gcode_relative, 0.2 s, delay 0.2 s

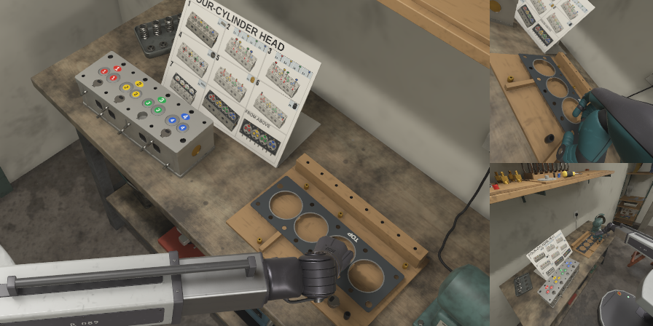R 697 -134 71, 2 -1 -100, 81 58 1, 14, tips 17 25 104, 17 71 106, 6 36 87, -9 32 78, -19 32 70. Base. Camera 266 -555 1274, 29 51 -81, 87 -50 0

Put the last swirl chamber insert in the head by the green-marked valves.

G91 G1 X0.5 Y-18.2 Z-10.8 A0.0 B0.2 C2.7 S13.8
